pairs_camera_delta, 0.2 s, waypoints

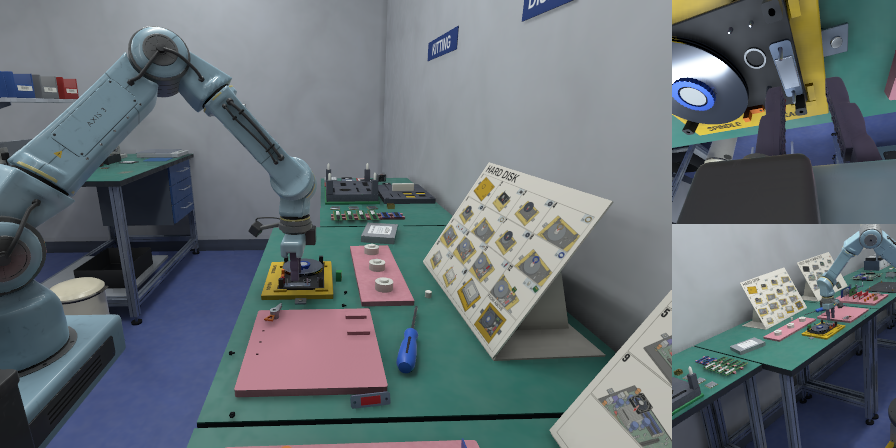R -86 97 869, 0 96 29, -2 29 -96, 31. Base. Camera 1219, 0 -96 -29

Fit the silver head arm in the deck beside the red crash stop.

position x=-3 y=-4 z=-18 rotation rx=+0.0 ry=+11.4 rz=+3.4
